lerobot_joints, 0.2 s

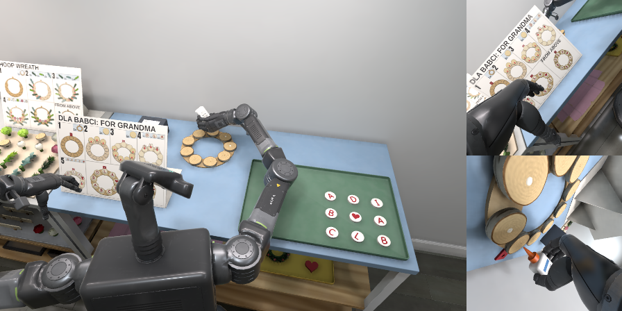R joints 103 34 -72 54 129 -56 -155, 783 -154 81, 87 42 -25, -49 80 -35, 38, tips 16 19 125, 21 72 126, 4 72 125, -12 71 122, -28 69 109. L joints 105 96 -42 130 120 -84 6, 340 309 146, 3 -3 -100, -79 61 -4, 96, tips 15 12 123, 21 -106 124, 4 -106 125, -13 -107 122, -28 -104 102. Torso joints 107. Base. Camera -246 -168 880, 70 -7 -71, -11 -99 -1
{"right_j1.pos": 103.1, "right_j2.pos": 34.1, "right_j3.pos": -72.5, "right_j4.pos": 54.4, "right_j5.pos": 129.3, "right_j6.pos": -56.3, "right_j7.pos": -155.3, "right_grip.pos": 39, "right_thumb_x.pos": 16.0, "right_thumb_y.pos": 19.2, "right_thumb_z.pos": 124.6, "right_index_x.pos": 21.0, "right_index_y.pos": 71.9, "right_index_z.pos": 125.6, "right_middle_x.pos": 3.8, "right_middle_y.pos": 71.9, "right_middle_z.pos": 125.5, "right_ring_x.pos": -11.9, "right_ring_y.pos": 71.4, "right_ring_z.pos": 121.5, "right_little_x.pos": -27.8, "right_little_y.pos": 68.8, "right_little_z.pos": 109.0, "left_j1.pos": 105.1, "left_j2.pos": 96.1, "left_j3.pos": -41.6, "left_j4.pos": 130.0, "left_j5.pos": 119.8, "left_j6.pos": -84.4, "left_j7.pos": 6.2, "left_grip.pos": 100, "left_thumb_x.pos": 15.1, "left_thumb_y.pos": 12.0, "left_thumb_z.pos": 123.1, "left_index_x.pos": 21.1, "left_index_y.pos": -105.7, "left_index_z.pos": 124.2, "left_middle_x.pos": 4.0, "left_middle_y.pos": -106.2, "left_middle_z.pos": 125.3, "left_ring_x.pos": -12.5, "left_ring_y.pos": -106.9, "left_ring_z.pos": 121.5, "left_little_x.pos": -28.1, "left_little_y.pos": -104.4, "left_little_z.pos": 102.2, "t1.pos": 107.3, "forward.pos": 0.0, "left.pos": 0.0, "turn_left.pos": 0.0}

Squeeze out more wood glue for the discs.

{"right_j1.pos": 102.1, "right_j2.pos": 32.1, "right_j3.pos": -72.1, "right_j4.pos": 52.4, "right_j5.pos": 128.8, "right_j6.pos": -55.5, "right_j7.pos": -156.3, "right_grip.pos": 24, "right_thumb_x.pos": 16.1, "right_thumb_y.pos": 31.3, "right_thumb_z.pos": 122.6, "right_index_x.pos": 20.8, "right_index_y.pos": 65.2, "right_index_z.pos": 124.5, "right_middle_x.pos": 4.0, "right_middle_y.pos": 68.9, "right_middle_z.pos": 124.6, "right_ring_x.pos": -12.4, "right_ring_y.pos": 68.6, "right_ring_z.pos": 120.8, "right_little_x.pos": -27.7, "right_little_y.pos": 68.7, "right_little_z.pos": 109.5, "left_j1.pos": 105.2, "left_j2.pos": 96.2, "left_j3.pos": -41.6, "left_j4.pos": 130.0, "left_j5.pos": 119.9, "left_j6.pos": -84.4, "left_j7.pos": 6.3, "left_grip.pos": 100, "left_thumb_x.pos": 15.1, "left_thumb_y.pos": 12.0, "left_thumb_z.pos": 123.1, "left_index_x.pos": 21.1, "left_index_y.pos": -105.7, "left_index_z.pos": 124.2, "left_middle_x.pos": 4.0, "left_middle_y.pos": -106.2, "left_middle_z.pos": 125.3, "left_ring_x.pos": -12.5, "left_ring_y.pos": -106.9, "left_ring_z.pos": 121.5, "left_little_x.pos": -28.1, "left_little_y.pos": -104.4, "left_little_z.pos": 102.2, "t1.pos": 107.4, "forward.pos": 0.0, "left.pos": 0.0, "turn_left.pos": 0.0}
